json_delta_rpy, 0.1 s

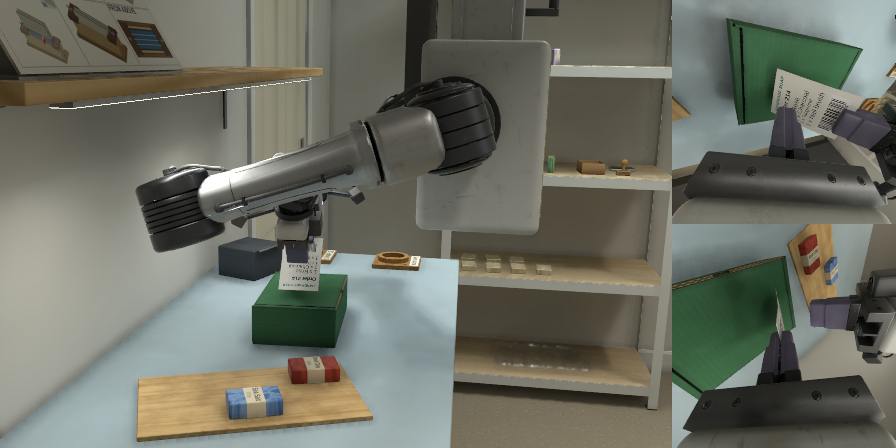R 334 -187 177, -7 71 -70, -6 70 71, 0. L 326 -99 165, 4 -42 -91, 8 -90 42, 0. Base. Camera -11 1271 524, 19 -96 -21, -98 -19 2

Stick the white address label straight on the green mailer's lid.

{"right": {"position": {"x": 0.9, "y": -8.7, "z": -10.2}}, "left": {"grip": 0.01}}
